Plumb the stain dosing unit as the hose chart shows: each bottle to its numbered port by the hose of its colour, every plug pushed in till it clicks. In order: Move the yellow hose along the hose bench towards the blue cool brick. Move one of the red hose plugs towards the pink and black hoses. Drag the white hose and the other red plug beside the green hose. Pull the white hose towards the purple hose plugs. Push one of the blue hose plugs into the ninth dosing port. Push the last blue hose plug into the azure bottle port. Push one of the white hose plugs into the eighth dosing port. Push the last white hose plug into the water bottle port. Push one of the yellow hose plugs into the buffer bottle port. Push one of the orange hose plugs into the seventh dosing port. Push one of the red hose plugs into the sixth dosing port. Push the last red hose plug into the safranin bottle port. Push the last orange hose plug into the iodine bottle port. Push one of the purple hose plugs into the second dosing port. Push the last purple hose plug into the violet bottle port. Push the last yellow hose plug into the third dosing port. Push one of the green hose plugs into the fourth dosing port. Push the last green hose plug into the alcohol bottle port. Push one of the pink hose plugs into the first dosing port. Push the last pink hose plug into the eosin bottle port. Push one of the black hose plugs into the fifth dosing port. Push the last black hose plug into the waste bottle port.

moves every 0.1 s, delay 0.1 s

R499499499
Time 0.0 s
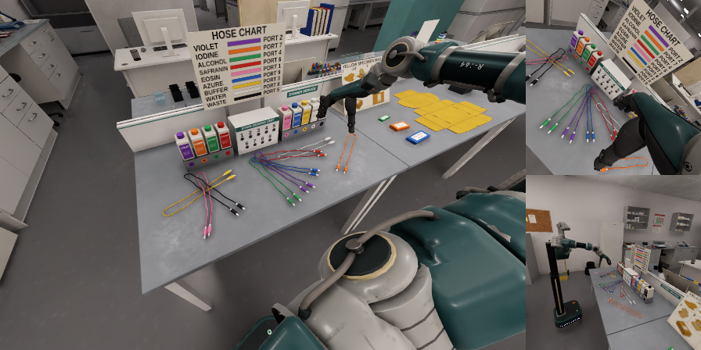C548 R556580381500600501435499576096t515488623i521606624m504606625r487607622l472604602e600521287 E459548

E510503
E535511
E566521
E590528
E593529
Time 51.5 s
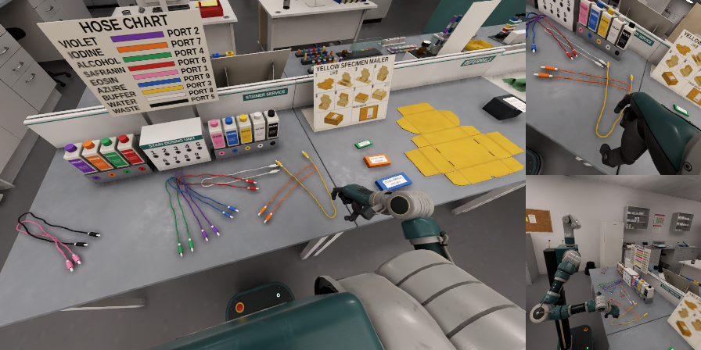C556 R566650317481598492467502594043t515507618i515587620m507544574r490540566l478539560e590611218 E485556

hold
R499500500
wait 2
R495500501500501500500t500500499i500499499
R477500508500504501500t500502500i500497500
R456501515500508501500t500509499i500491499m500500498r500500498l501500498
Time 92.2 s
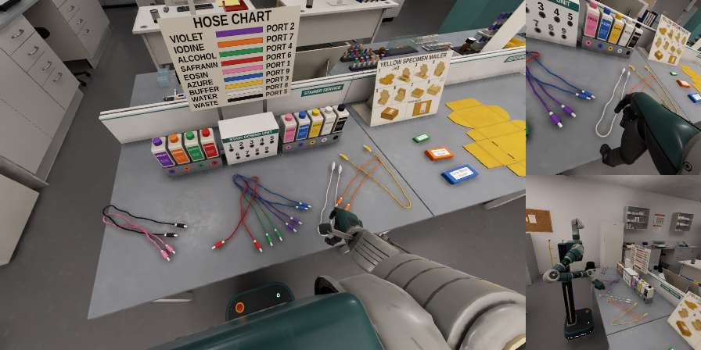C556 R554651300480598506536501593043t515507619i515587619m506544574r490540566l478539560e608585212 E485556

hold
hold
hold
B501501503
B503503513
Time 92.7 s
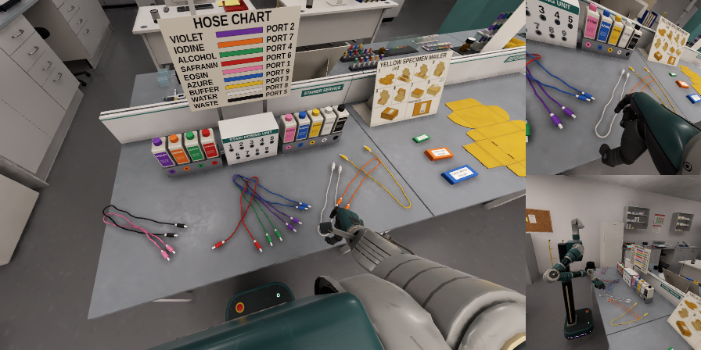C556 R553650300480598506536501593044t515507619i515587619m506544574r490540566l478539560e608584212 E485556

B507506528
B510509544
B514511557
B516513567
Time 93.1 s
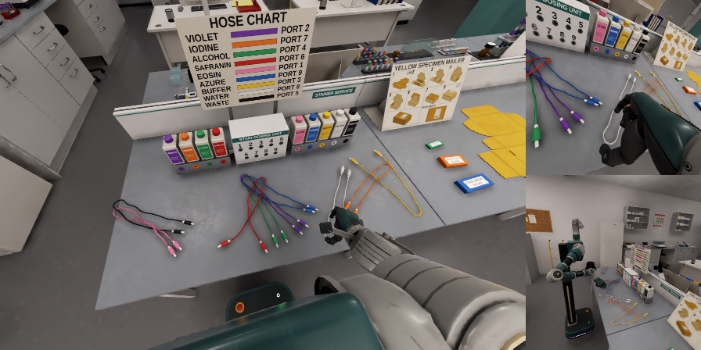C556 R553650300480598507536501593044t515507619i515587619m506544574r490540566l478539560e607585213 E485556

B518515574
B518516578
B518516578
B517516575
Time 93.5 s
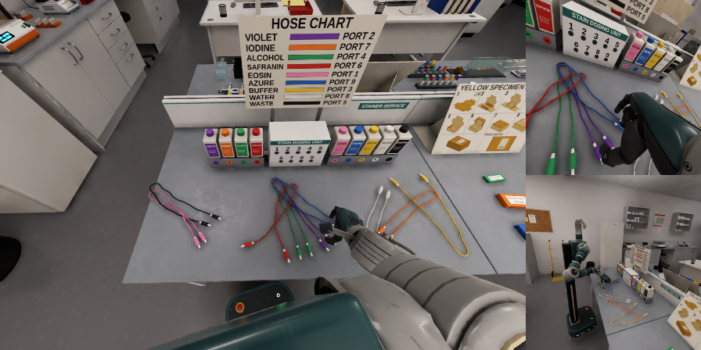C556 R553650300480598506536501593044t515507619i515587619m506544574r490540566l478539560e608585212 E485556

B516515569
B514512560
B512509549
B508507535
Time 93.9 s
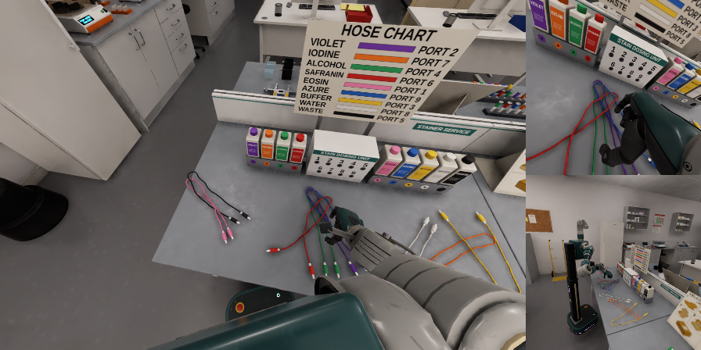C556 R554650300480598506536501593044t515507619i515587619m506544574r490540566l478539560e608584212 E485556

B504504519
hold
hold
R500500499
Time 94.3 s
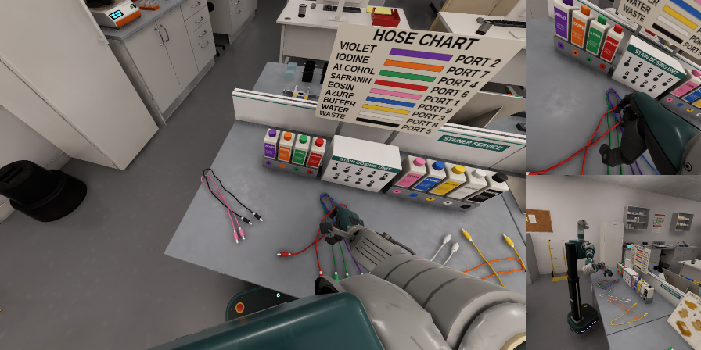C556 R554650300480598506536501593044t515507619i515587619m506544574r490540566l478539560e609584212 E485556

hold
hold
hold
hold
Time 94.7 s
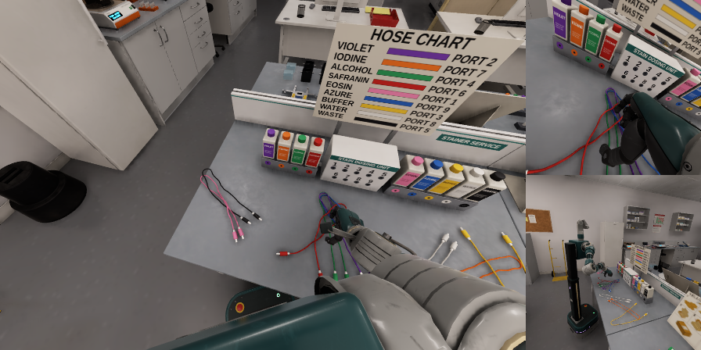C556 R554650300480598506536501593044t515507619i515587619m506544574r490540566l478539560e608584212 E485556

R495501501500499501500
R490502503499497502500
R483503506499494503500e502507512
R476503508498491505500e502510516
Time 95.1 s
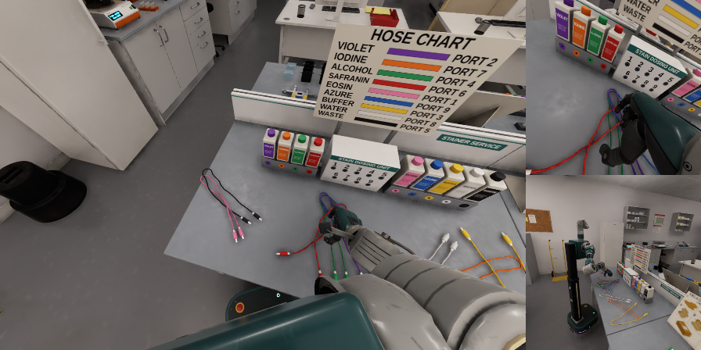C556 R552650300479598506534502594044t515507619i515587619m506544574r490540566l478539560e608585214 E485556

R470503509498489506500e502512521
R465502510498486507500e503511527
R462501510498484508500e503511531
R460499511498483508500e503511535
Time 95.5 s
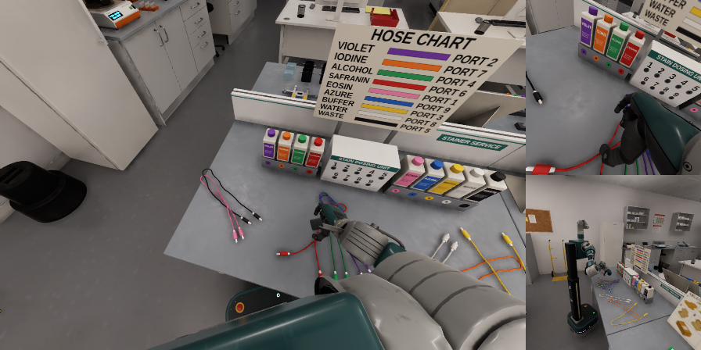C556 R541651303471596499519506598044t515507619i515587619m506544574r490540566l478539560e609590222 E485556

R460497511499482508500e503508539
R461494511499480507500e503505541
R464492511500480507500
R467491511500480506500
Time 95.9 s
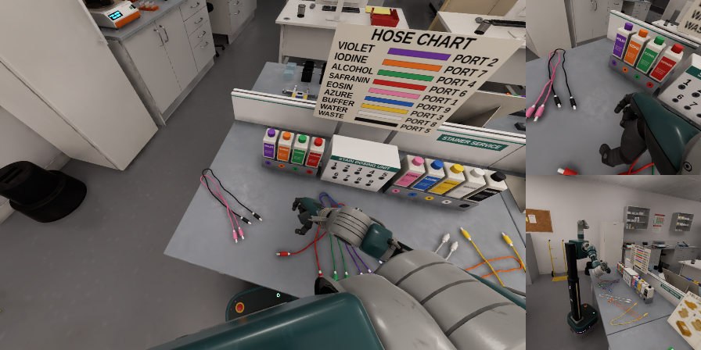C556 R525650307463592489493509599044t515507619i515587619m506544574r490540566l478539560e609595237 E485556

R472489511501481505500
R477488511501483504500
R481487511502484504500e503487536
R485487512502486503500e504483535
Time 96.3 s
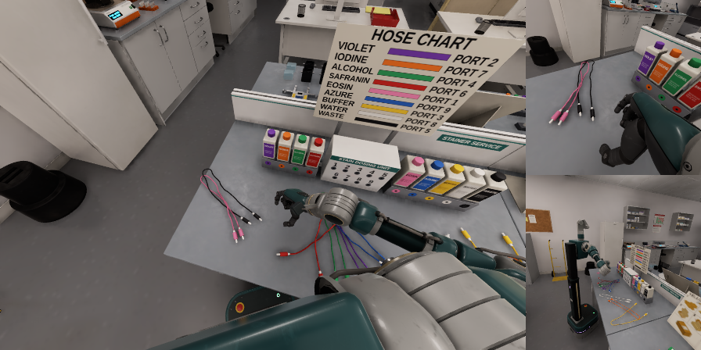C556 R513646311461590479467507594044t515507619i515587619m506544574r490540566l478539560e610594253 E485556

R490487513502488502500e504481530
R494487512502490502500e503481524
R496488511502492502500e503482520
R498489510502494502500e503483516
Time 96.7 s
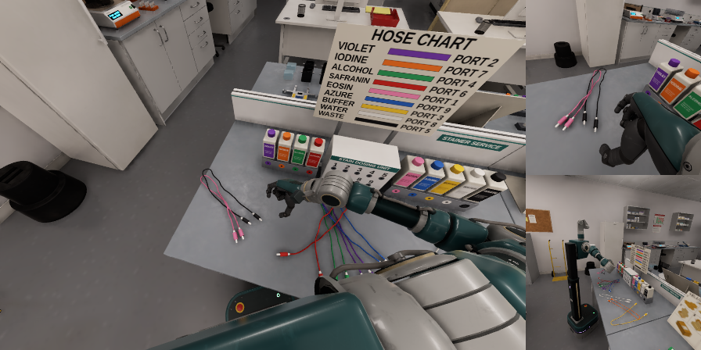C556 R509641316462589475450504587044t515507619i515587619m506544574r490540566l478539560e610588266 E485556

R499490509502495501500e503486512
R500492506e502488509
R499494504501498500500e502491506
hold
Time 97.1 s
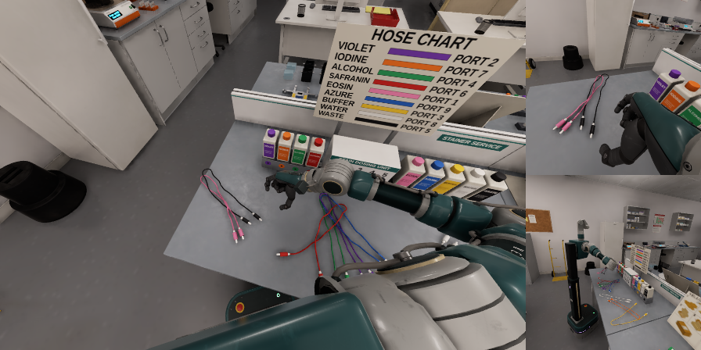C556 R509637320463589474444501583044t515507619i515587619m506544574r490540566l478539560e611583271 E485556

R499498500
hold
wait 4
R500500498
R500500497
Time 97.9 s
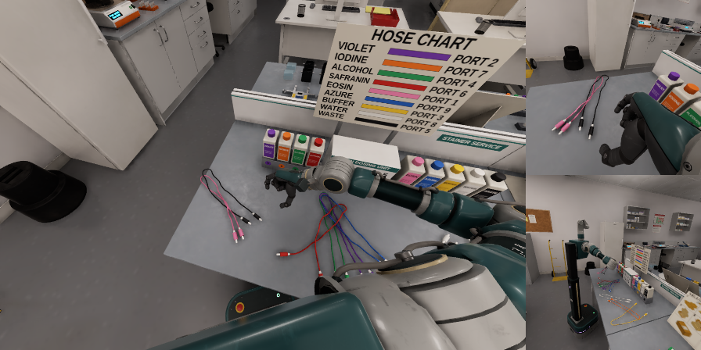C556 R509636321463589474444500583044t515507619i515587619m506544574r490540566l478539560e611582272 E485556

hold
hold
R502500498500498500500t500501499i500499499
R517503493500491500500t500503500i500497500
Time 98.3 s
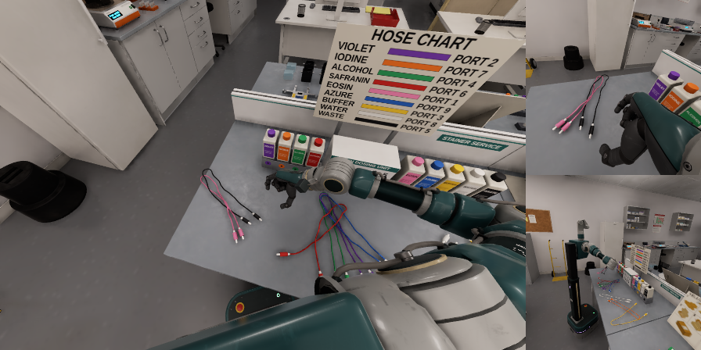C556 R509636321463589474443500582043t515507619i515587619m506544574r490540566l478539560e611582272 E485556

R535507487500485500500t500501499i500498499
R544509485500481500500t500504500i500495500l501500499
R544508485500479500500t500510499i501490499m501500497r500500497l501500497
R542507485500477500500t501516498i502485498
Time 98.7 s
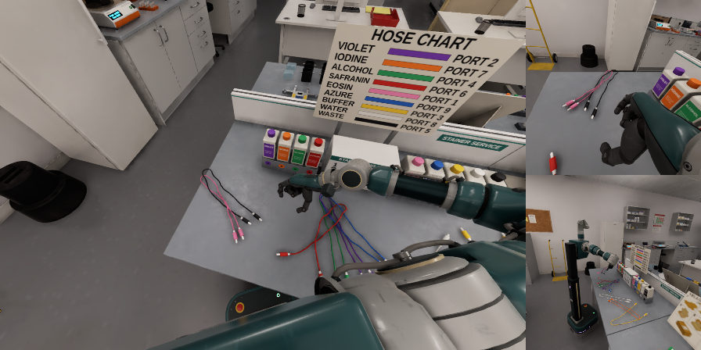C556 R523639316469589467427501569038t515510618i515583619m506544574r490540566l479539559e616568271 E485556

R546508484500474499500t501512498i501489498m500500497r500500497l501500497
R549509482500471500500t499491499i499510500m500500503r500500502l500500502
R551509481500469500500r500500502l500500502
R551509480500469500500i499512500
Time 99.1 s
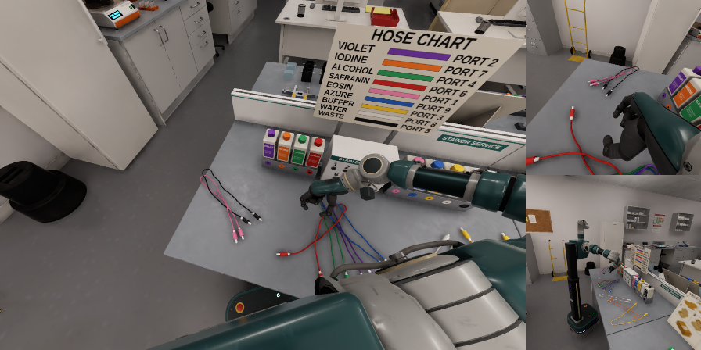C556 R543643309483589458407501538029t515517617i516578618m506544573r490540564l479539558e618558269 E485556

R552510480500469499500m500500501r500500501l500500501
R552510480500468499500r500500501
R552510480499468499500
R552510480499469499500
